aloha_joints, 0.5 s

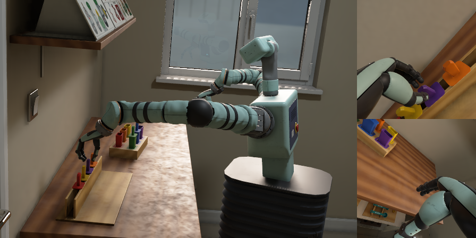R joints 71 89 -41 144 103 -100 106, 407 -229 165, 0 0 -100, 100 0 0, 81, tips 13 -10 103, 18 89 104, 3 90 105. L joints 91 95 -90 84 100 -54 49, 569 528 121, 0 0 -100, -94 -33 0, 18, tips 12 -24 105, 20 -54 105, 5 -54 105. Torso joints 209. Base. Camera -236 1847 691, 33 -91 -26, -93 -36 8
[1.581, 1.658, -1.574, 1.461, 1.750, -0.951, 0.861, 0.22, 0.012, -0.024, 0.105, 0.020, -0.054, 0.105, 0.005, -0.054, 0.105, 1.240, 1.558, -0.724, 2.508, 1.792, -1.742, 1.850, 1.00, 0.013, -0.010, 0.103, 0.018, 0.089, 0.104, 0.003, 0.090, 0.105, 0.209, 0.000, 0.000, 0.000]

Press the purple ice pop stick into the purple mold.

[1.518, 1.639, -1.588, 1.466, 1.688, -0.864, 0.878, 0.07, 0.013, -0.032, 0.105, 0.020, -0.049, 0.105, 0.005, -0.049, 0.106, 1.240, 1.559, -0.723, 2.509, 1.792, -1.741, 1.850, 1.00, 0.013, -0.010, 0.103, 0.018, 0.089, 0.104, 0.003, 0.090, 0.105, 0.209, 0.000, 0.000, 0.000]
